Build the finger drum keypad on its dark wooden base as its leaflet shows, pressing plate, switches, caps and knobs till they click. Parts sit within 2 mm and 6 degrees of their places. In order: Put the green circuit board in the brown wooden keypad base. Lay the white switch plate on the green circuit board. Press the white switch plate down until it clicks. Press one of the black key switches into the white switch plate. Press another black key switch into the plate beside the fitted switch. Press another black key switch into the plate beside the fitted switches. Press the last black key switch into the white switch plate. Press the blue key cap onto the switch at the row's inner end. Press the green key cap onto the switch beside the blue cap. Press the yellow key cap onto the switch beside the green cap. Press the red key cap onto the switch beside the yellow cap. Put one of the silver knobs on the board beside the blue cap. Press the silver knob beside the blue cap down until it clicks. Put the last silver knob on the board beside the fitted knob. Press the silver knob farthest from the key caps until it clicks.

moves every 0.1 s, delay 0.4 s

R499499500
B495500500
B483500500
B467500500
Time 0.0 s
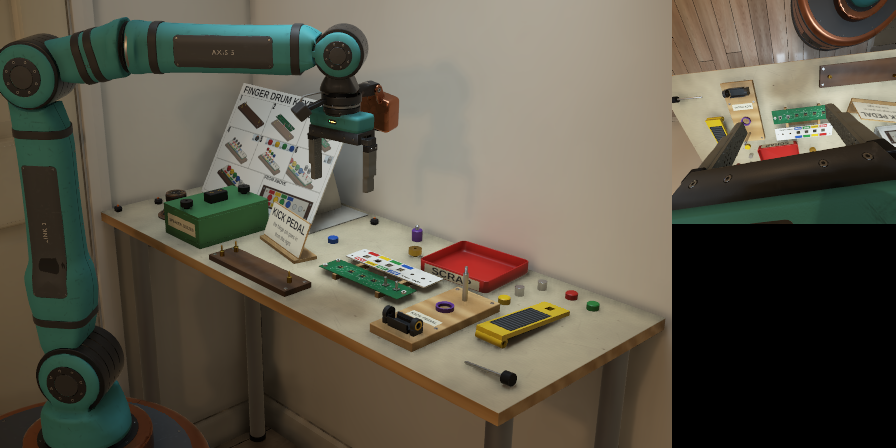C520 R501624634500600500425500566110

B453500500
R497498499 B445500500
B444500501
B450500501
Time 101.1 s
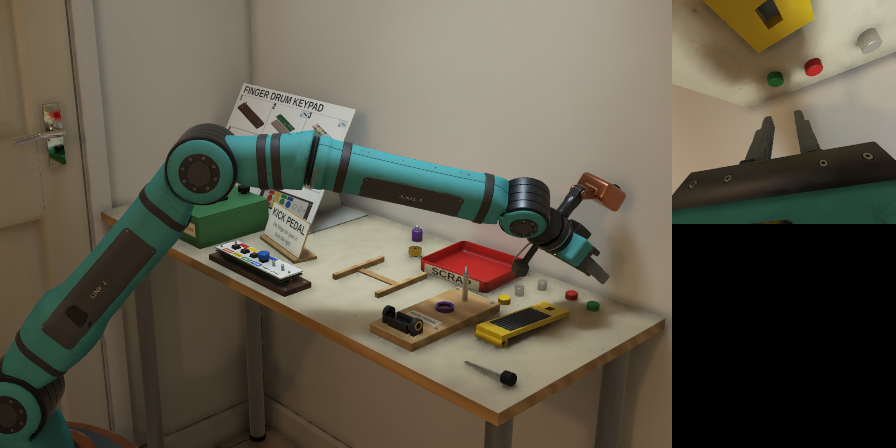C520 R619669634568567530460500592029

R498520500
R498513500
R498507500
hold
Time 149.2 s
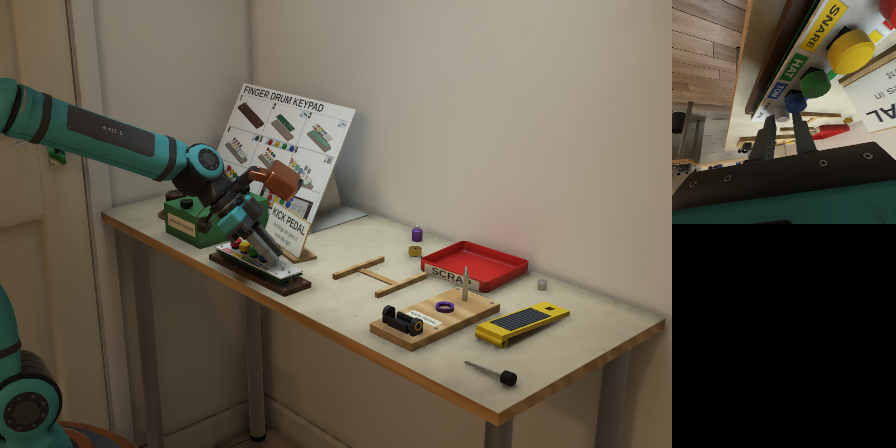C520 R470673667566574487520499598024

hold
hold
R499499499500500500476
hold
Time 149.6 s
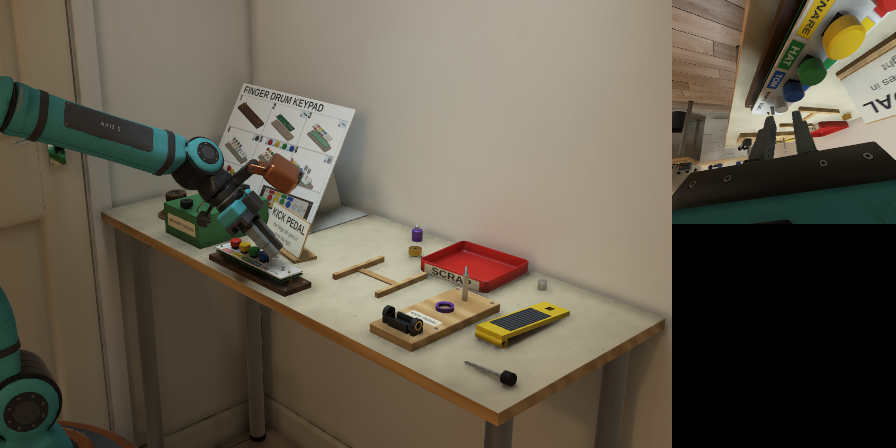C520 R470669667566574487520499598024

hold
hold
hold
R499501500
R500504500
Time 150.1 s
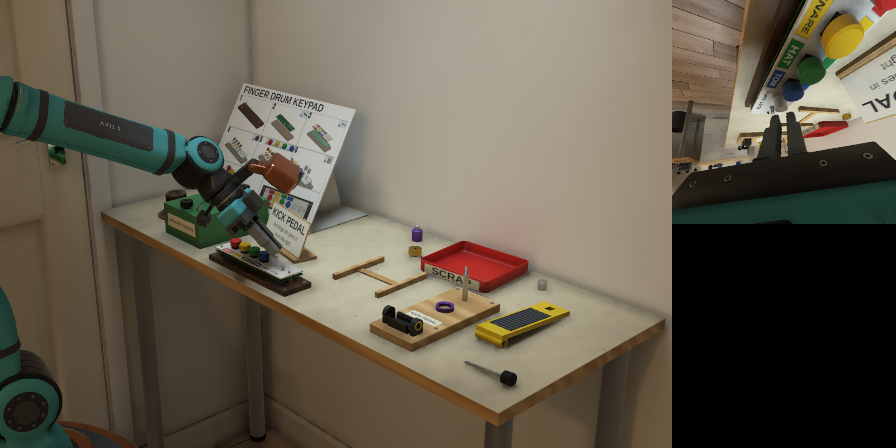C520 R470669667566574487520499598000

R500507500
R501510499
R501511499
R502514498
R502514498
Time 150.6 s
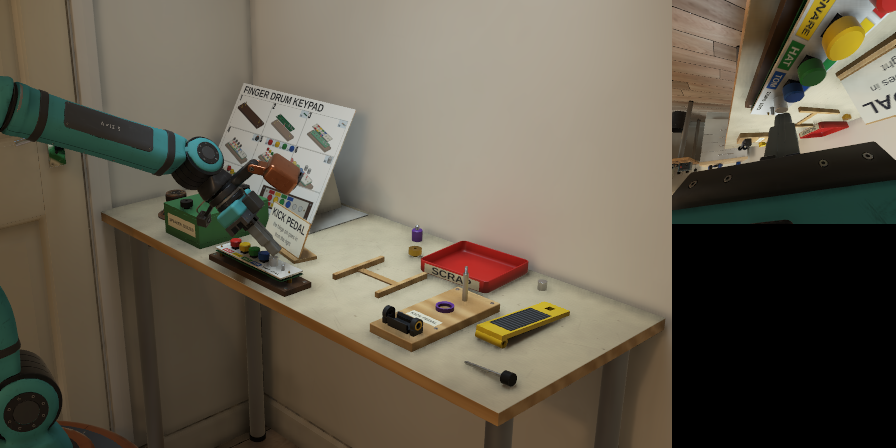C520 R470670667566574487520500598000

R502513498
R501509499
R500505499
R499499499
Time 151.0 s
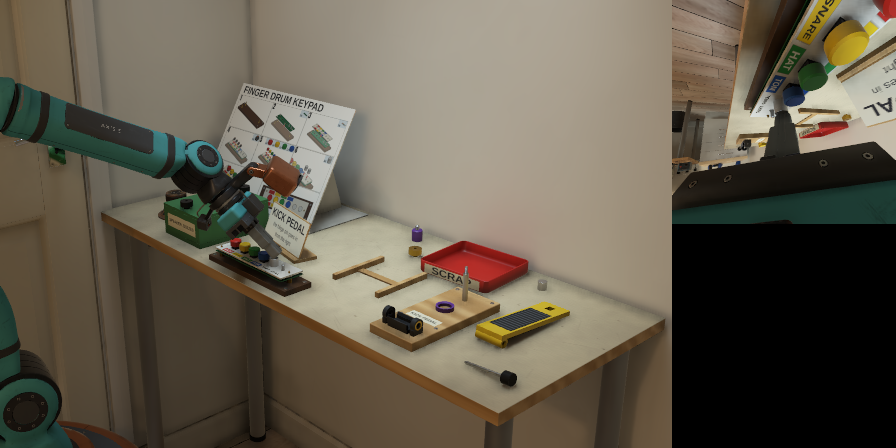C520 R470671667567573487520499598000

R499493499
R499492499
hold
hold
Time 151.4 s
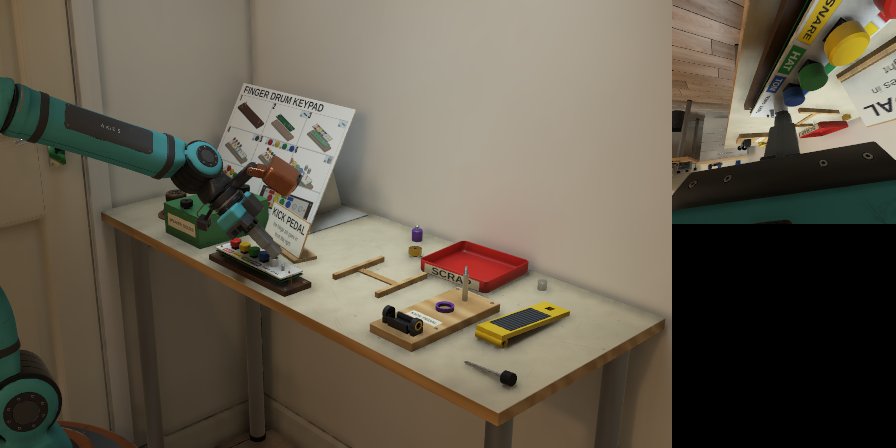C520 R470671667566574487520499598000

hold
R501493499500500500532
R505486499500499500500
R515481498500498500500
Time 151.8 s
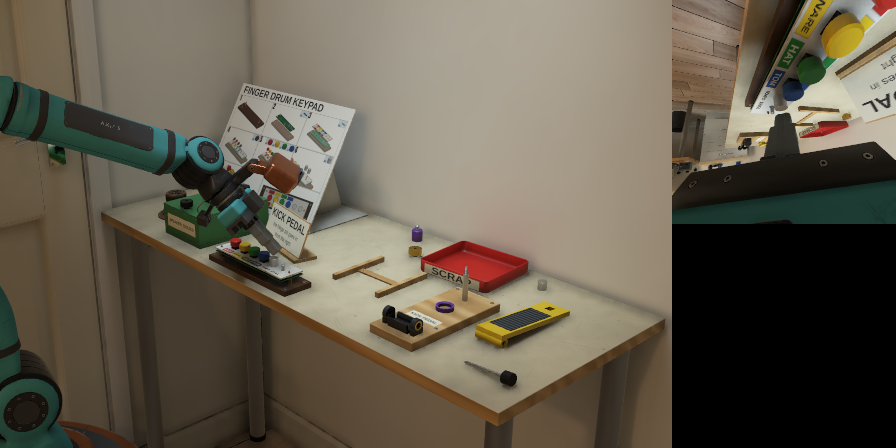C520 R470669667566574487520500598000

R527479497500497500500
R542482496500494499500
R554484496500491499500
R560487495500489498500
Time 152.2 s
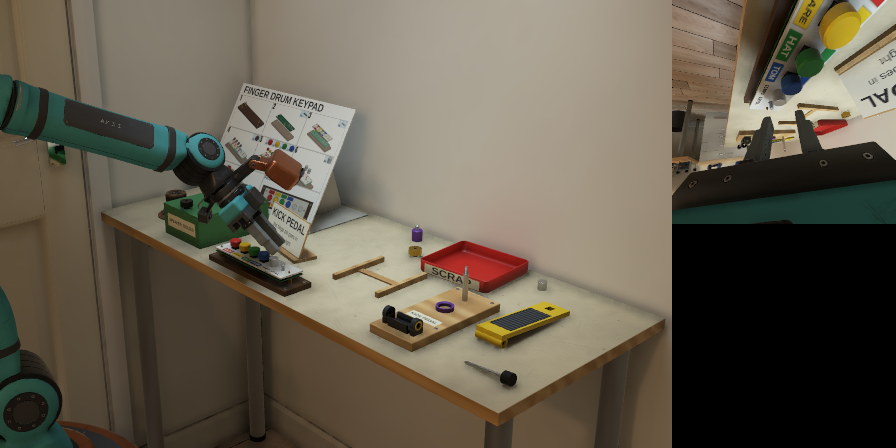C520 R472665667566574487519500598032

R562490494500487498500
R562493494500486497500
R562494494500485497500
R562495495500484497500
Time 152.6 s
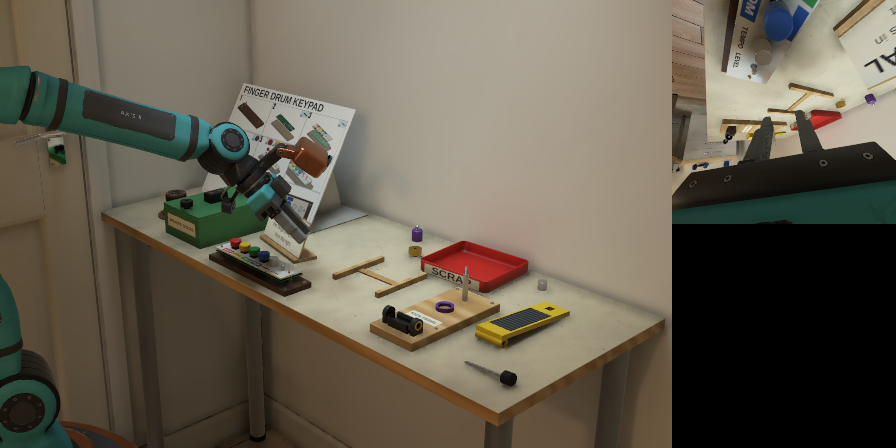C520 R486661666566574492512500599032

R560496495500484498500
R558497495500484498500
R556497495501484497500
R556497495501483497500
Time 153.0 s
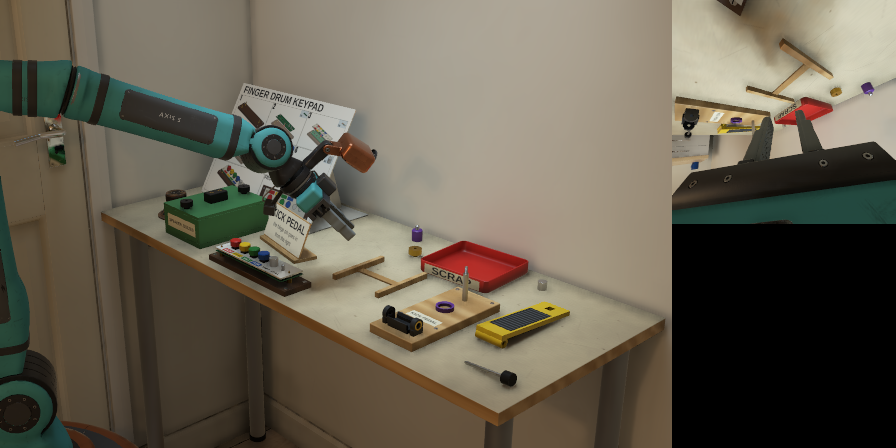C520 R512658664568573506492500600032

R558497495501483497500
R560498496501482497500
R560499496501483497500
R560499496501483498500
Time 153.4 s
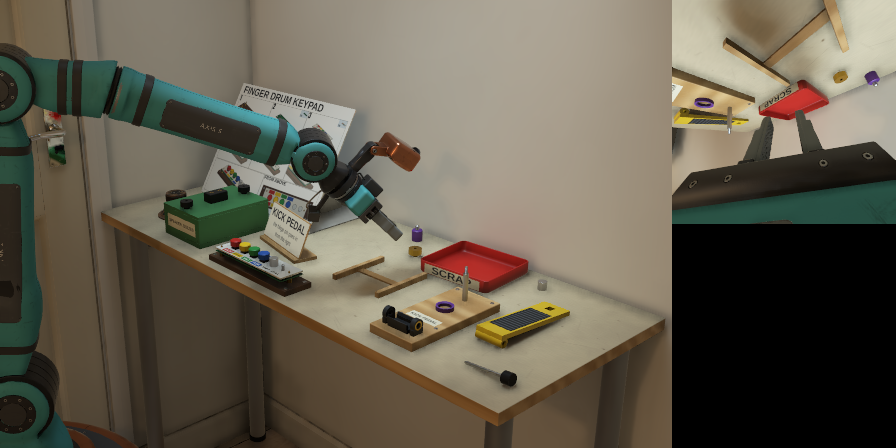C520 R533658662567571520472499596032

R560499495501484498500
R561500495501485498500
R560502495501486498500
R560503495501487498500
